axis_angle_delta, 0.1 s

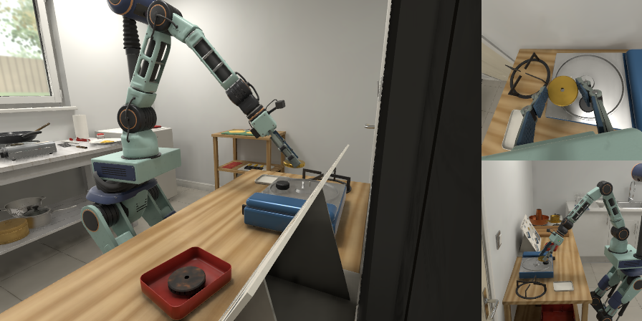R 610 65 152, 62 16 -77, 24 -97 -1, 69. Base. Camera 753 -789 354, -35 91 -24, 93 36 -2

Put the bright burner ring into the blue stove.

position: 2.7 -3.9 0.1; rotation: -0.09 0.00 -1.00 5.5; gripper: 6.0
